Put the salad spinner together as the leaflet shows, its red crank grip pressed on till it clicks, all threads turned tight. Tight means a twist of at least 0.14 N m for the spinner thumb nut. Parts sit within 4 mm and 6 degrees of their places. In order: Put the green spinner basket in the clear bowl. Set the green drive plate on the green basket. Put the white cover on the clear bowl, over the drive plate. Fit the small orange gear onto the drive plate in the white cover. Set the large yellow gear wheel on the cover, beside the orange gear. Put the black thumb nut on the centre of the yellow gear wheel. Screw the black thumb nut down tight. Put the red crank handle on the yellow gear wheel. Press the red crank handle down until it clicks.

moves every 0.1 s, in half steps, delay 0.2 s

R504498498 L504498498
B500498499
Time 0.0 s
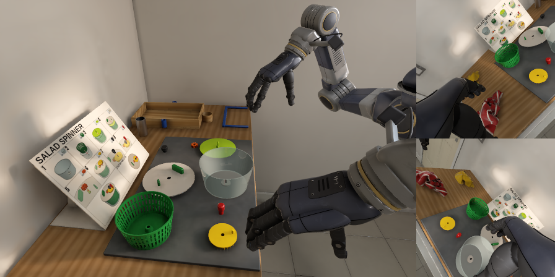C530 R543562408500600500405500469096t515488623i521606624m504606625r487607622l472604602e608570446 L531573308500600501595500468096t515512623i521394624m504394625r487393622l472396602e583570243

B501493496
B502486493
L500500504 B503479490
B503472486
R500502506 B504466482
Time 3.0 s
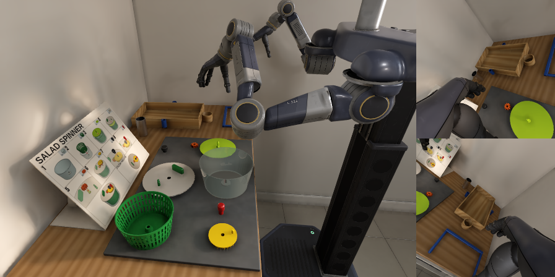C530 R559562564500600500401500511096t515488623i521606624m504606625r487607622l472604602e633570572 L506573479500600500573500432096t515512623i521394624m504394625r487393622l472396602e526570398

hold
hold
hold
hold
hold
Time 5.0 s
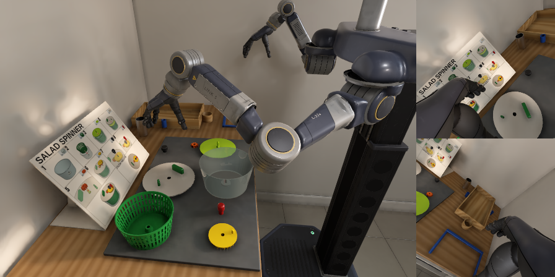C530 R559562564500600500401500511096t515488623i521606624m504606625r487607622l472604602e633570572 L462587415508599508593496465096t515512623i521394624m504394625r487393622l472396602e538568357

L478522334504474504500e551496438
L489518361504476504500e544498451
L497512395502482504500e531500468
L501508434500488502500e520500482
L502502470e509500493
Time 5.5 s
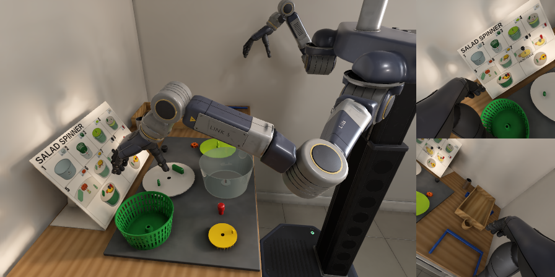C530 R559562564500600500401500511096t515488623i521606624m504606625r487607622l472604602e633570572 L456593373502599514599500487096t515512623i521394624m504394625r487393622l472396602e551568341

Le498496500
L502498502500500500500
hold
hold
hold
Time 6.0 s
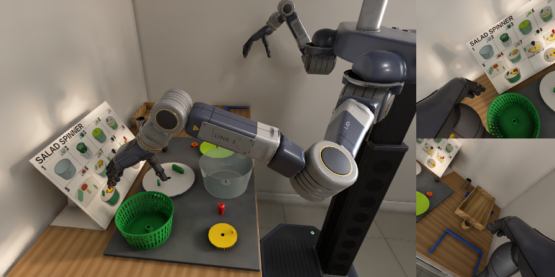C530 R559562564500600500401500511096t515488623i521606624m504606625r487607622l472604602e633570572 L456593370502599514599500489096t515512623i521394624m504394625r487393622l472396602e552568340

hold
L504498498
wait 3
R502506500 L502504500
R502518500e498520500 L502518500e498518502
R502532498e498532500 L502532500e498534502
R502536498e498538502 L502538500e498538500
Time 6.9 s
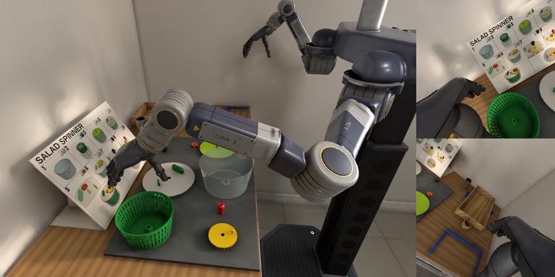C530 R559563564500600500401500511096t515488623i521606624m504606625r487607622l472604602e633571572 L456593370502599514599500489096t515512623i521394624m504394625r487393622l472396602e552568340

R502530500e498530502 L502528500e498532500
L502512498
hold
hold
hold
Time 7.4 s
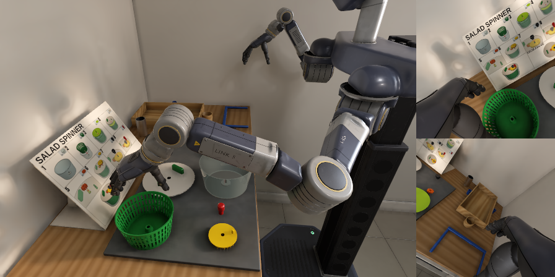C530 R558570564500600500401500511096t515488623i521606624m504606625r487607622l472604602e633578572 L456601370502599514599500489096t515512623i521394624m504394625r487393622l472396602e552576340

hold
hold
Li499500500m500505500r500501500
Li497500500m500529496r500518501l500505503
Li496500500m501553477r500547490l503533506
Li495500500m502552460r502562461l507560489
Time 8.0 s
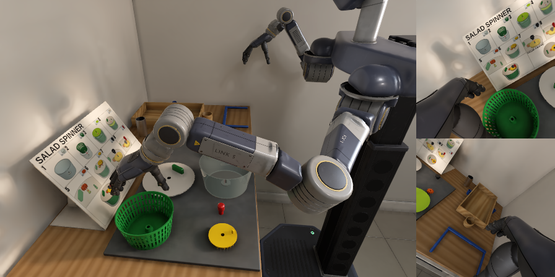C530 R559570564500600500401500511096t515488623i521606624m504606625r487607622l472604602e633578572 L456601370502599514599500489096t515512623i521394624m504397625r487394622l472396602e552576340

Lm502531456r503544450l507557460
Lm501511471r502518458l502529455
Ll501505470
Ll501499489
Lr500500497l501500496
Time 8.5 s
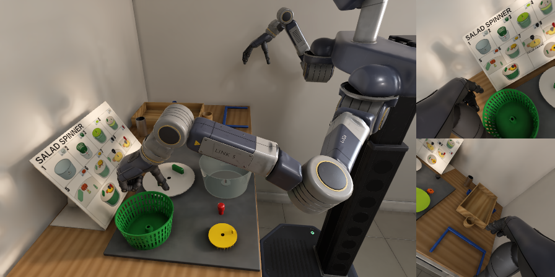C530 R559570564500600500401500511096t515488623i521606624m504606625r487607622l472604602e633578572 L456601370502599514599500489072t515512623i515395624m506456576r490460571l478462567e552576340

hold
R498498494 L502504500500498500500t500495502i500511502l500500499
R488494481 L498518506496494502500t500488502i500517502
R473496464 L491536511492488501500t500489501i500516501
R458506444 L487554517490482501500t500488500i500511500
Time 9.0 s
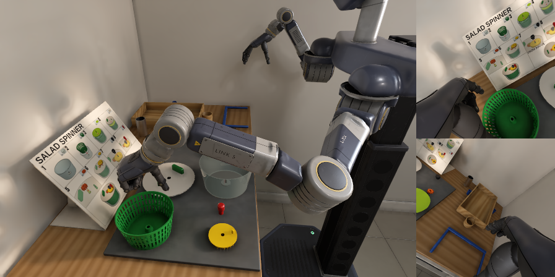C530 R558570563500600500401500511096t515488623i521606624m504606625r487607622l472604602e633578572 L456602370501599513600500490066t515510624i515401625m506457574r490460566l479461560e552576340

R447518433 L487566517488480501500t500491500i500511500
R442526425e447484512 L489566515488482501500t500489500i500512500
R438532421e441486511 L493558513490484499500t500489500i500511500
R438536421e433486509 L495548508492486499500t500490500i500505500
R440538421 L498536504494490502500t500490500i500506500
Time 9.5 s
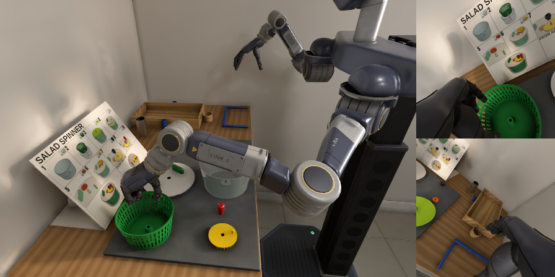C530 R545574546501600500401501511096t515488623i521606624m504606625r487607622l472604602e622574575 L452618374500600503600500506037t515491625i515422626m506457574r490460566l479461560e550581343

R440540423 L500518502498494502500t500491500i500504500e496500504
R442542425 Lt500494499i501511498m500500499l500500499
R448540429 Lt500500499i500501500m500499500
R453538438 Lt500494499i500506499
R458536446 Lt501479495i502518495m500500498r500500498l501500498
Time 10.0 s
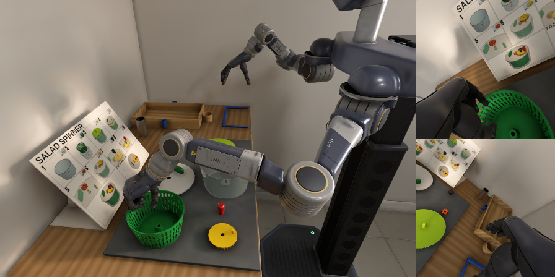C530 R528586525501600500401501511096t515488623i521606624m504606625r487607622l472604602e601571576 L451624374500600500599500513019t515478624i516433625m506457574r490460566l479461560e549583345

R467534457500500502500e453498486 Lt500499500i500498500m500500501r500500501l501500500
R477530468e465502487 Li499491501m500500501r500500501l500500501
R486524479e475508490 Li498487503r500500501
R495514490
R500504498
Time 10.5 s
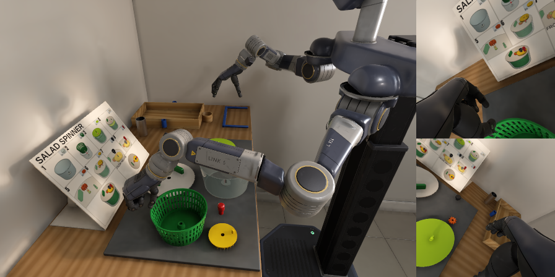C530 R518595513500600500401500511096t515488623i521606624m504606625r487607622l472604602e586571572 L451624374500600500599500513016t515475624i516432625m506456574r490460566l479461559e549583345

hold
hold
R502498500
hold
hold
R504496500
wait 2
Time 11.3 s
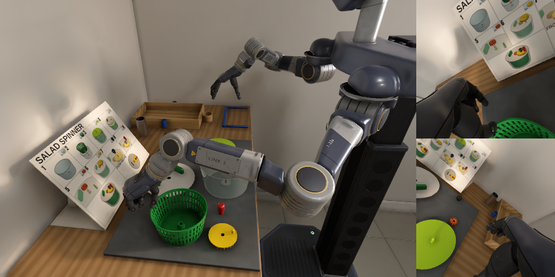C530 R518596512500600500401500511096t515488623i521606624m504606625r487607622l472604602e585572571 L451624374500600500599500513020t515477624i515430626m506456574r490460566l478461560e549583345

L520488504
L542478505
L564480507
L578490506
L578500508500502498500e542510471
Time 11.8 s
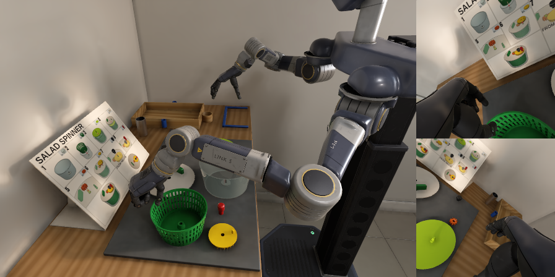C530 R518596512500600500401500511096t515488623i521606624m504606625r487607622l472604602e585572571 L457621375499600500599501513020t515477624i515430626m506456574r490460566l478461560e551583342

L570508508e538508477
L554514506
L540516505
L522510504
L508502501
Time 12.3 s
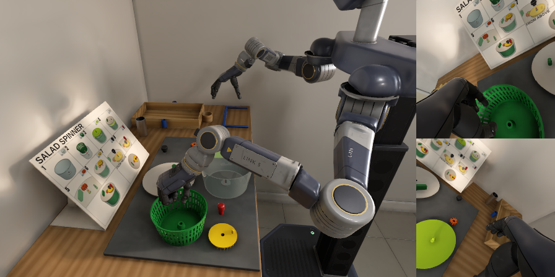C530 R518596512500600500401500511096t515488623i521606624m504606625r487607622l472604602e585572571 L474623377500600500599500512020t515477624i515430626m506456574r490460566l478461560e563587335

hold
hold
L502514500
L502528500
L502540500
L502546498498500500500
